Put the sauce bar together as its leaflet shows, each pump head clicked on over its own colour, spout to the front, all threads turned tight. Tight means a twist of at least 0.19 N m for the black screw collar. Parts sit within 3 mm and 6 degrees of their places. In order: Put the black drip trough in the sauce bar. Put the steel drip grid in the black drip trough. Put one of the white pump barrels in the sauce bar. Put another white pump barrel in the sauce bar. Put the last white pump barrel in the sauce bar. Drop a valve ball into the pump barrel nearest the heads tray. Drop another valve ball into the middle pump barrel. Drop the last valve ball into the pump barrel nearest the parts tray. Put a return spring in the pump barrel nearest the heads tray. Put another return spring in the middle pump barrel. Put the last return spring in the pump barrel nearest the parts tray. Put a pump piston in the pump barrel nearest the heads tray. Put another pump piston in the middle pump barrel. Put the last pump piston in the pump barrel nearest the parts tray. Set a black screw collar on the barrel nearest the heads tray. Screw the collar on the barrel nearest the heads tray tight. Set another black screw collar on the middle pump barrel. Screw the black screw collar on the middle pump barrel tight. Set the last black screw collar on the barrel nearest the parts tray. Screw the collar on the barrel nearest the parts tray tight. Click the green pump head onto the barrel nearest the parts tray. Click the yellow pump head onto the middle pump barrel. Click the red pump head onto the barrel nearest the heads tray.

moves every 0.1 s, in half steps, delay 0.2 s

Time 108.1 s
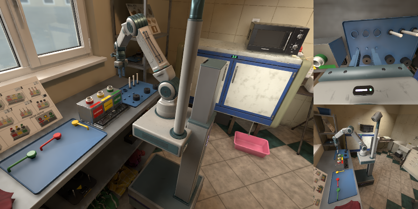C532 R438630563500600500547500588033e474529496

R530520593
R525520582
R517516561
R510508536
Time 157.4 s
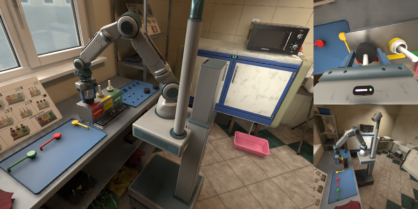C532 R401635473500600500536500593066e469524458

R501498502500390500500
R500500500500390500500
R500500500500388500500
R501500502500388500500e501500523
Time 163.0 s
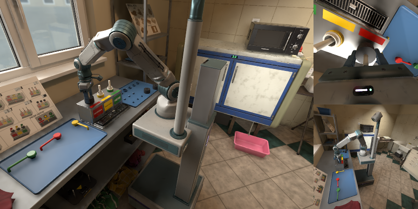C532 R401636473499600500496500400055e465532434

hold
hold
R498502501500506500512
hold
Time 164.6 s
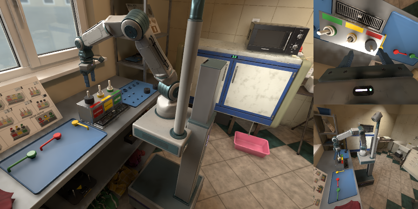C532 R407608480500600500499500400075e478522437

R571496587500432500500
R570500585500430500500
R573502586500430500500
R573508586502430499500
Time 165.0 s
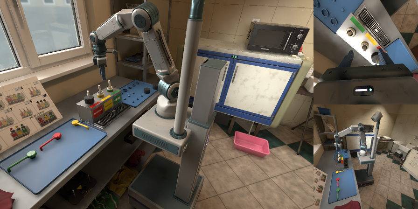C532 R423606500499600500552500414075e490514453

R572516584502430499500
R569526584499434498500
R568536582499438498500
R563548578502440499500
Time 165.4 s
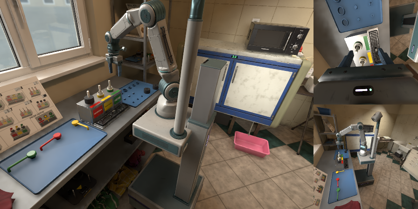C532 R437608516499600500584501446075e494512460

R564556575502440499500
R562560574500440500500
R561560575500440500500
R561558572500440500500
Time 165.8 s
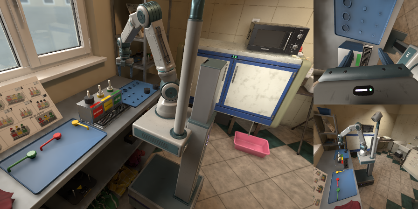C532 R453621535500600499600500494075e489514471

R561558572500440500500
R562560574501440502500e478528571
R561560575501442502500e484530576
R560560573502442499500
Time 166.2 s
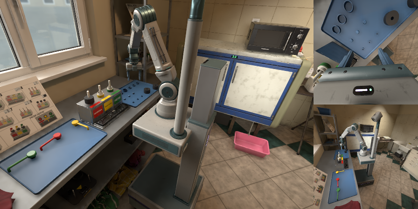C532 R465632548500600499595500532075e485518481

R561560572502440499500
R561558572501440502500
R560556570501444502500
R548546557500454500500
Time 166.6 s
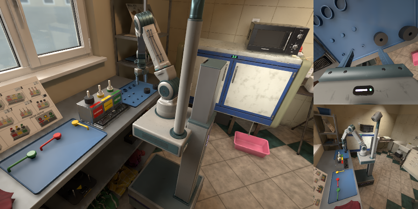C532 R478645564500600499572500570075e484525499

R532532539500468500500
R515514519503484501500
R506504505
hold
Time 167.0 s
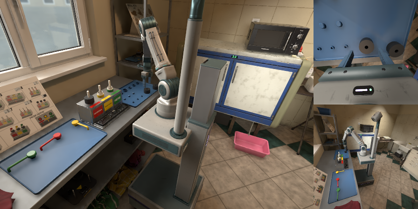C532 R487654575500600499548501588075e488531514

R499500498500500500500
R500504500
R499520498
R497540499
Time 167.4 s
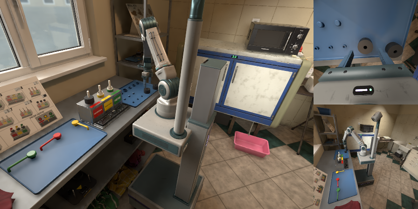C532 R487654575500600500547500588075e489532515

R497548499
R497544499
R499540498500498500500
R500534500
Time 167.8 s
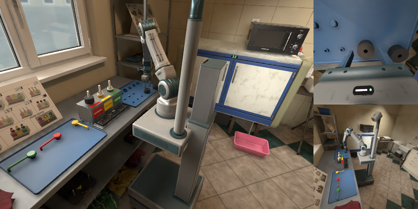C532 R487662575500600500547500588075e488535518

R501520502500500500500
hold
hold
R500498500500500500460
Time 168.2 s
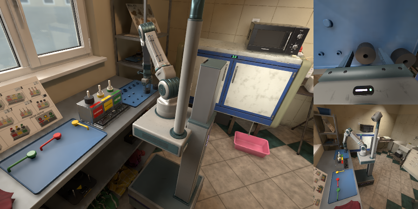C532 R487668575500600500547500588075e487539522

R500500500500500500460
R500500500500500500460
R500500500500500500490
R500500500500500500490
R500500500500500500490
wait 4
R499478498
R493454493500496500500
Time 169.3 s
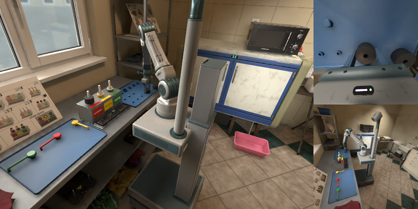C532 R487668575500600500547500588055e487539522

R478444474500474500500
R461446457500448500500e500458447
R449444443500430500500
R442440436499422498500
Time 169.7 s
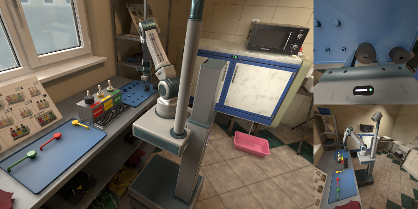C532 R485660573500600500540500592055e488534517

R439438432499420498500
R438440434500420500500
R439442432500420500500
R439440432500420500500
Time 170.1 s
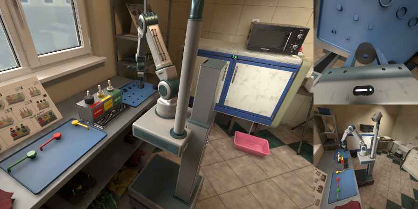C532 R471646558501600500477500597055e491522500

R438440434500420500500
R439440432500420500500
R439440432497420499500
R440440434497420499500
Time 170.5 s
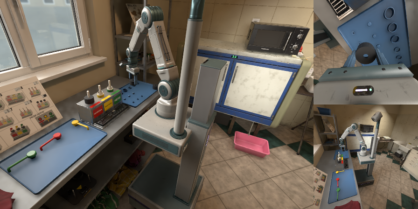C532 R457633543501600501426500567055e496515488

R439440435500420500500
R438442434500422500500
R439448432500424500500
R440456434498426501500
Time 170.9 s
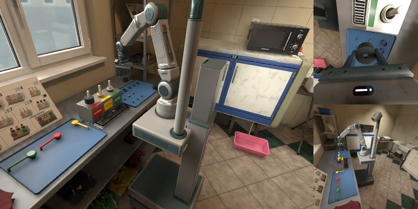C532 R444620529501600501401501512055e500512481

R443466437498426501500
R444478439500426500500
R442492436500424500500
R440500434498422501500
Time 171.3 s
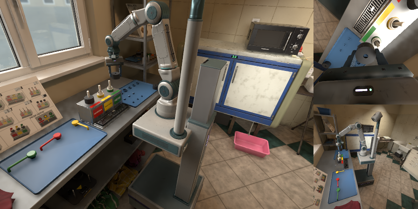C532 R433612517500600501407500464055e500512478

R438506434498420501500
R442512436500424500500
R452512448500438500500
R468510464498456501500e482512520
